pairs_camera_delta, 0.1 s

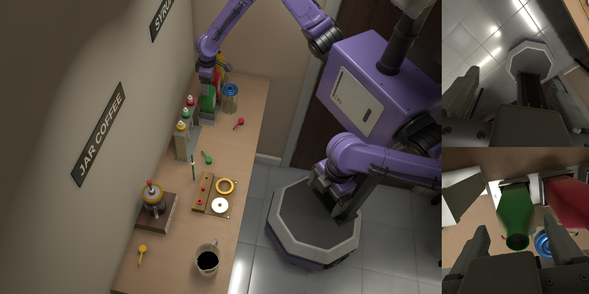R -54 -255 1505, -2 57 82, 21 -80 56, 75. L 278 132 972, -1 57 82, -46 -73 50, 94. Base. Camera 1280, 1 -57 -82

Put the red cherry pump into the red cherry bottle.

R: position x=-7 y=-24 z=-58 rotation rx=+0.5 ry=+0.3 rz=+0.4 grip=-29 | L: position x=+0 y=+0 z=+0 rotation rx=+0.0 ry=-0.1 rz=+0.0 | base forward=+0 left=+0 turn_left=+0.0
